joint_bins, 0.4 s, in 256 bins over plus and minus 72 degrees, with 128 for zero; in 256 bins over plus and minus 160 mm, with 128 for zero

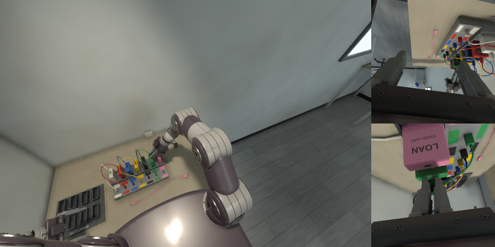R joints -4 48 45 61 -111 -49 34, 480 -2 136, -1 71 -71, -100 -2 0, 11. L joints 64 34 36 99 -147 -52 -2, 246 343 192, 16 -67 -73, 99 8 13, 94. Torso joints 843. Base. Camera 14 -29 910, 61 -26 -75, -39 -92 0

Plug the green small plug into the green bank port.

128 130 128 127 128 128 128 0 128 128 128 128 128 128 128 255 128 128 128 128
